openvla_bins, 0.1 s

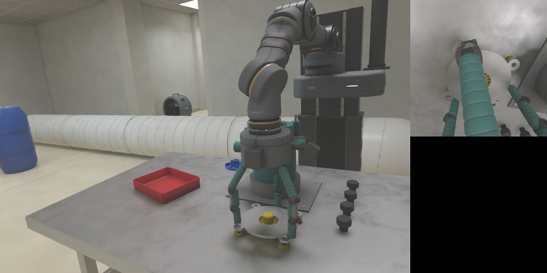R 138 182 584, 9 97 24, -47 -17 87, 118. Camera 1104, -9 -97 -23

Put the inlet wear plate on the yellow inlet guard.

128 128 128 128 128 128 254
